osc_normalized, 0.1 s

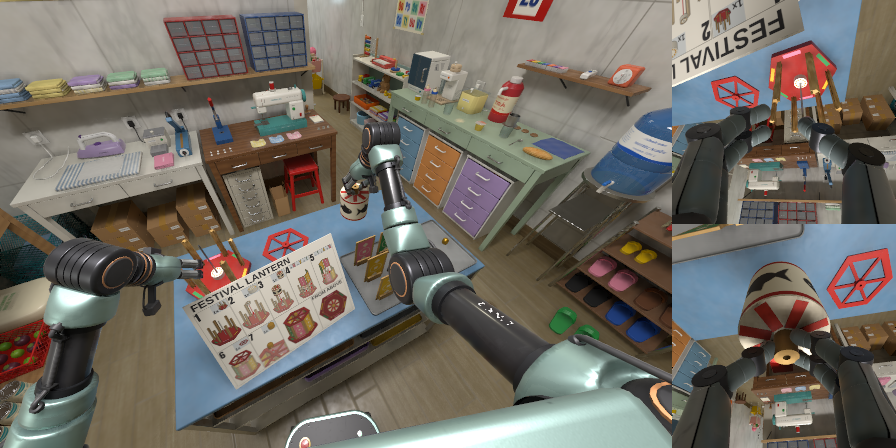R 722 -164 333, 40 10 -91, -19 98 3, 12, tips 0 -15 144, 12 14 146, -12 14 147. L 485 305 314, 49 0 -87, 0 100 0, 26, tips 0 22 145, 12 -21 147, -12 -20 146. Base. Camera 137 -11 803, 68 -10 -73, -15 -99 0

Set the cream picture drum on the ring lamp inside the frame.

[0.000, 0.000, 0.000, 0.000, 0.000, 0.000, 0.99, 0.000, 0.000, 0.000, 0.000, 0.000, 0.000, 0.000, 0.000, 0.000, 0.000, 0.000, 0.000, 0.000, 0.000, 0.000, 0.59, 0.000, 0.000, 0.000, 0.000, 0.000, 0.000, 0.000, 0.000, 0.000, -0.017, 0.128, 0.089]
